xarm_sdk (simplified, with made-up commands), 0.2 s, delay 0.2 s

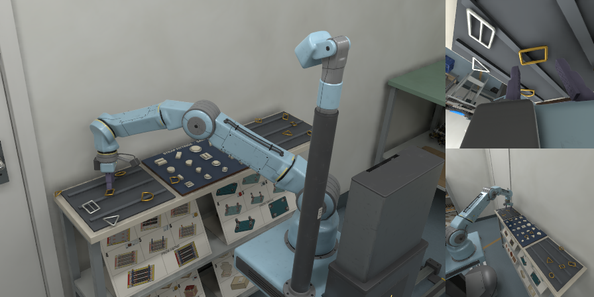R 596 400 897, -17 12 -98, 80 -57 -21, 53. Base. Camera -662 1002 1847, 65 -56 -51, -64 -77 3
arm.set_servo_cartesian([595.6, 399.7, 896.7, -167.9, 0.1, 54.5])
arm.set_gripper_position(630)
base.move(0.0, 0.0, 0.0)

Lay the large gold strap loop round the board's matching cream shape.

arm.set_servo_cartesian([596.6, 403.7, 893.7, -167.9, 0.1, 54.0])
